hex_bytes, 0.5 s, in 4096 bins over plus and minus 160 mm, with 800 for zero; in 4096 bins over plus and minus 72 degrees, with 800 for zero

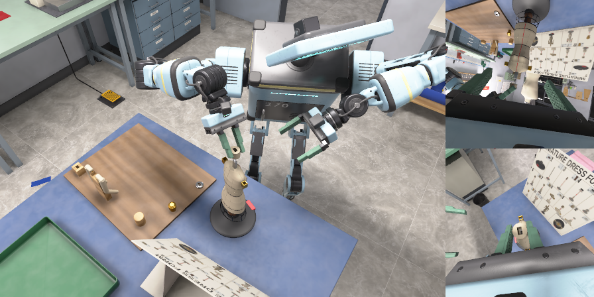R 33 714 596, 33 77 -55, -85 -1 -53, 28. L 208 759 660, -83 47 -30, 34 1 -94, 110. Base. Camera 1092, 0 76 65, 100 0 0

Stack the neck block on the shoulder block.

7A57F687F7EE806803CC0800800800800800800000800800800
